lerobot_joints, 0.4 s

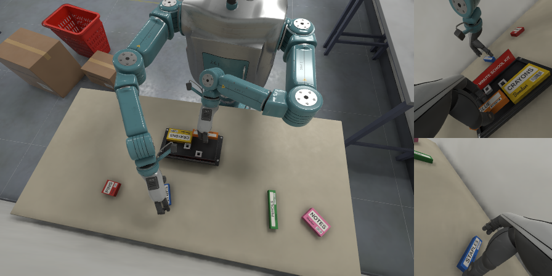R joints 104 10 -101 48 91 -48 14, 719 -62 51, 0 0 -100, 89 45 0, 93, tips 15 -7 124, 21 101 126, 4 101 125. L joints 103 14 -92 118 55 -101 110, 459 3 64, 1 -1 -100, -99 -14 0, 20, tips 15 -28 124, 21 -63 126, 4 -64 126. Torso joints 224. Base. Camera 768 136 745, -39 -16 -91, -30 95 -4
{"right_j1.pos": 104.5, "right_j2.pos": 10.2, "right_j3.pos": -101.3, "right_j4.pos": 48.1, "right_j5.pos": 90.9, "right_j6.pos": -47.7, "right_j7.pos": 13.8, "right_grip.pos": 97, "right_thumb_x.pos": 14.7, "right_thumb_y.pos": -7.3, "right_thumb_z.pos": 124.4, "right_index_x.pos": 20.7, "right_index_y.pos": 101.1, "right_index_z.pos": 125.7, "right_middle_x.pos": 3.9, "right_middle_y.pos": 100.7, "right_middle_z.pos": 125.3, "left_j1.pos": 103.0, "left_j2.pos": 13.5, "left_j3.pos": -91.9, "left_j4.pos": 117.6, "left_j5.pos": 55.4, "left_j6.pos": -101.0, "left_j7.pos": 109.7, "left_grip.pos": 21, "left_thumb_x.pos": 15.3, "left_thumb_y.pos": -28.5, "left_thumb_z.pos": 124.2, "left_index_x.pos": 20.8, "left_index_y.pos": -63.1, "left_index_z.pos": 125.9, "left_middle_x.pos": 4.1, "left_middle_y.pos": -64.0, "left_middle_z.pos": 125.6, "t1.pos": 224.2, "forward.pos": 0.0, "left.pos": 0.0, "turn_left.pos": 0.0}

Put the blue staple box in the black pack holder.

{"right_j1.pos": 103.5, "right_j2.pos": 10.1, "right_j3.pos": -101.4, "right_j4.pos": 47.9, "right_j5.pos": 90.3, "right_j6.pos": -46.9, "right_j7.pos": 13.9, "right_grip.pos": 97, "right_thumb_x.pos": 14.8, "right_thumb_y.pos": -7.3, "right_thumb_z.pos": 124.5, "right_index_x.pos": 20.6, "right_index_y.pos": 101.1, "right_index_z.pos": 125.7, "right_middle_x.pos": 4.0, "right_middle_y.pos": 100.9, "right_middle_z.pos": 125.3, "left_j1.pos": 102.5, "left_j2.pos": 13.1, "left_j3.pos": -92.6, "left_j4.pos": 117.2, "left_j5.pos": 54.7, "left_j6.pos": -100.9, "left_j7.pos": 109.7, "left_grip.pos": 5, "left_thumb_x.pos": 16.2, "left_thumb_y.pos": -39.8, "left_thumb_z.pos": 121.5, "left_index_x.pos": 20.4, "left_index_y.pos": -55.0, "left_index_z.pos": 123.7, "left_middle_x.pos": 4.2, "left_middle_y.pos": -60.3, "left_middle_z.pos": 124.4, "t1.pos": 224.2, "forward.pos": 0.0, "left.pos": -0.1, "turn_left.pos": 0.0}
